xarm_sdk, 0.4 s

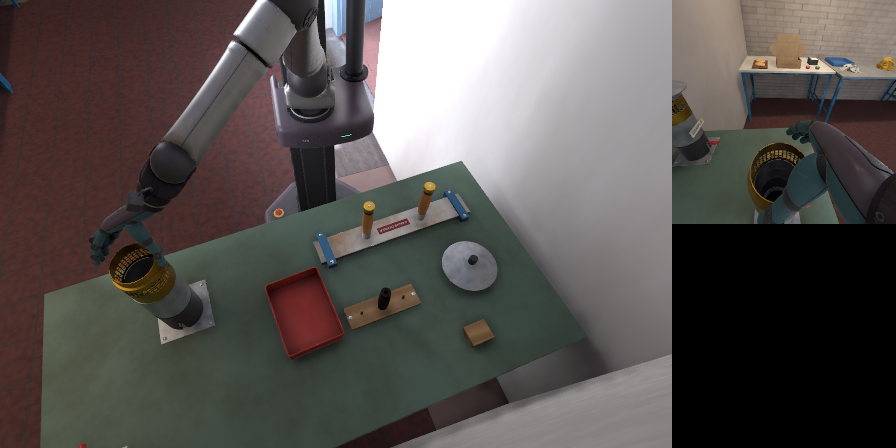R 523 -430 301, 52 -15 -84, -22 -98 3, 96, tips 15 -19 120, 21 112 121, 4 112 122, -13 113 119, -27 107 100. Base. Camera 926 -69 987, -51 8 -86, 18 98 -2
arm.set_servo_cartesian([523.4, -430.3, 301.3, 177.8, -32.9, -11.4])
arm.set_gripper_position(850)
arm.move_thumb(14.8, -18.6, 119.9)
arm.move_index(21.1, 111.5, 120.7)
arm.move_middle(4.4, 112.4, 122.3)
arm.move_ring(-13.1, 113.0, 118.7)
arm.move_little(-27.1, 107.1, 100.3)
base.move(0.0, 0.0, 0.0)

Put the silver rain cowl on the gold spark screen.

arm.set_servo_cartesian([497.0, -423.5, 342.8, 177.8, -32.9, -11.4])
arm.move_thumb(14.7, -18.6, 120.0)
arm.move_index(21.0, 112.4, 120.7)
arm.move_middle(4.5, 113.1, 121.5)
arm.move_ring(-13.0, 113.2, 118.6)
arm.move_little(-27.9, 110.0, 97.5)
